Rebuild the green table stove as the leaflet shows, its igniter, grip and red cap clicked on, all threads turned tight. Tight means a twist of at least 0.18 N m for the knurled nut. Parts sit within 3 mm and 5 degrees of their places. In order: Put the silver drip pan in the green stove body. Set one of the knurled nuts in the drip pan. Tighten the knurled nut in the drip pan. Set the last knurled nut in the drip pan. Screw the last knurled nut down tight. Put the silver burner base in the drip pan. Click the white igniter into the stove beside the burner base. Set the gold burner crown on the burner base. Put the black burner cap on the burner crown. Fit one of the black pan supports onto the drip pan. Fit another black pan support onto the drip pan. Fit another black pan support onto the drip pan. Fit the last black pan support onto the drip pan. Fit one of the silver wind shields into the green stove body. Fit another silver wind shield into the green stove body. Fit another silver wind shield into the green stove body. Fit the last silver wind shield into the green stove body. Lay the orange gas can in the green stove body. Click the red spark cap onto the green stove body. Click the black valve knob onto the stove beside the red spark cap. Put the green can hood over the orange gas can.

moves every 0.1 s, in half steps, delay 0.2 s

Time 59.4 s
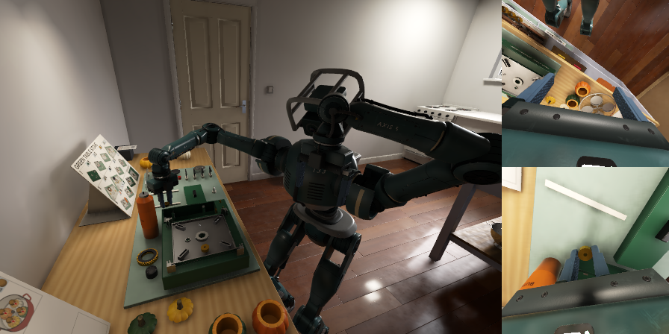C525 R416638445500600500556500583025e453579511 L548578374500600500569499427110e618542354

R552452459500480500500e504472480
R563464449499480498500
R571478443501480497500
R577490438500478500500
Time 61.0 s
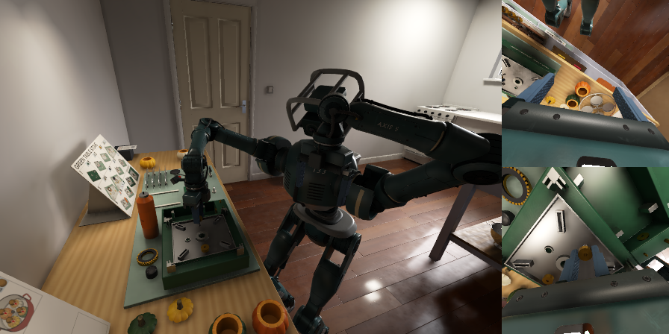C525 R459631412501600501515499599025e454567486 L548578374500600500569499427110e618542354

R500500500
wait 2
R500502500500498500500
R501508502
R501510502
R498512501498500501500
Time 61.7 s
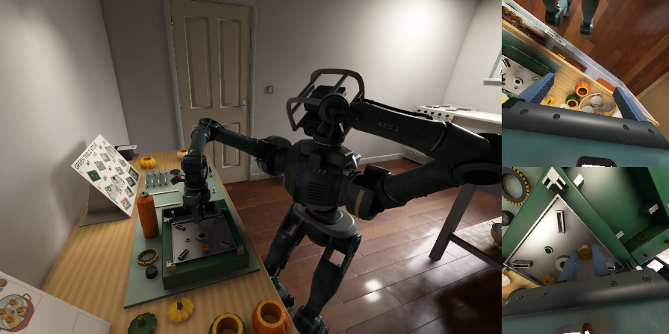C525 R459631412501600501515499599025e454568486 L548578374500600500569499427110e618542354

R500512500
R500510500
R500510500
hold
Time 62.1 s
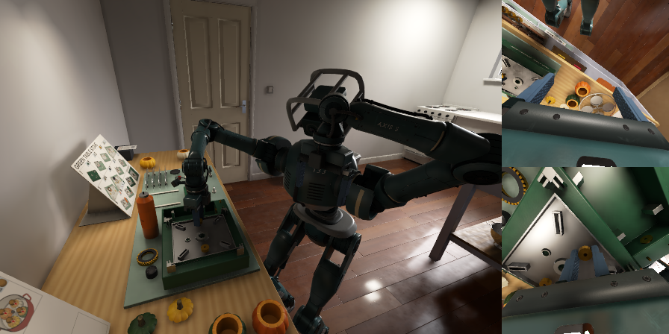C525 R459634412501600500514500599025e454569487 L548578374500600500569499427110e618542354

hold
R500502500500548500500
R500502500500594500500
R500502500500610500500e507482497
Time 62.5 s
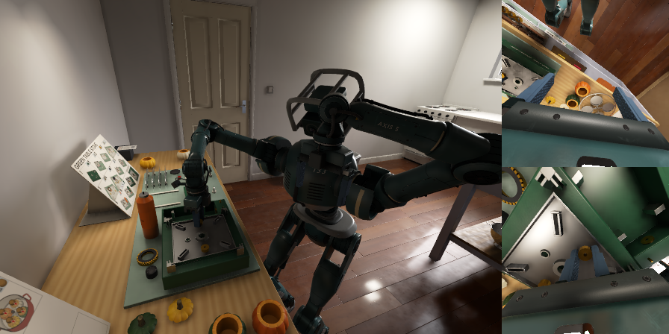C525 R459635412501600500519500598025e454569487 L548578374500600500569499427110e618542354

R500502500502604499510
R500502500502564499506
R500502500500522500500
hold
